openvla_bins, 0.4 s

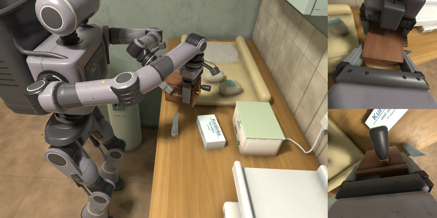R 109 -65 946, 0 77 64, -46 57 -68, 94. L 45 -105 956, 75 66 5, -46 58 -68, 94. Camera 708, 0 -76 -65

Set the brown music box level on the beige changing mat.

128 128 128 128 128 128 146 134 133 129 128 128 128 255
